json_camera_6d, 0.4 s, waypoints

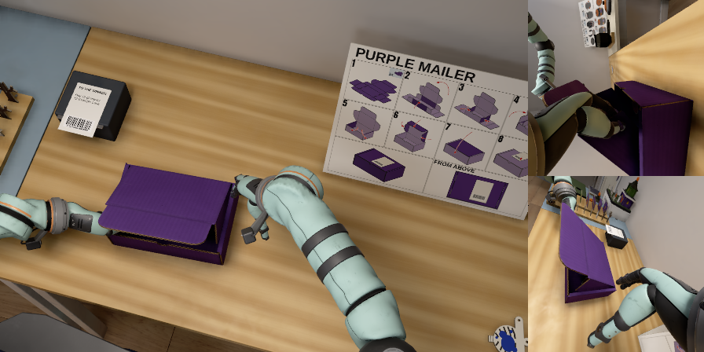R -24 65 1218, -4 56 82, -52 -72 47, 81, tips 13 -10 103, 18 89 104, 3 90 105. L -273 68 1327, 45 -28 85, -87 -36 34, 0, tips 14 -40 103, 17 -53 104, 3 -43 106. Base. Camera 1346, -1 -39 -92
{"right": {"position": [-0.024, 0.065, 1.218], "rotation": [-0.854, 0.411, -0.318, -0.519, -0.716, 0.468], "gripper": 0.081, "thumb": [0.013, -0.010, 0.103], "index": [0.018, 0.089, 0.104], "middle": [0.003, 0.090, 0.105]}, "left": {"position": [-0.273, 0.068, 1.327], "rotation": [-0.207, 0.890, 0.407, -0.867, -0.360, 0.345], "gripper": 0.000, "thumb": [0.014, -0.040, 0.103], "index": [0.017, -0.053, 0.104], "middle": [0.003, -0.043, 0.106]}, "base": [0.000, 0.000, 0.000]}

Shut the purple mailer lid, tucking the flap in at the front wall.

{"right": {"position": [-0.056, 0.044, 1.254], "rotation": [-0.965, 0.076, -0.250, -0.240, -0.637, 0.732], "gripper": 0.081, "thumb": [0.013, -0.010, 0.103], "index": [0.017, 0.089, 0.104], "middle": [0.003, 0.089, 0.105]}, "left": {"position": [-0.273, 0.068, 1.328], "rotation": [-0.204, 0.892, 0.403, -0.868, -0.355, 0.348], "gripper": 0.000, "thumb": [0.009, -0.068, 0.085], "index": [0.017, -0.048, 0.102], "middle": [0.007, -0.016, 0.086]}, "base": [0.000, 0.000, 0.000]}
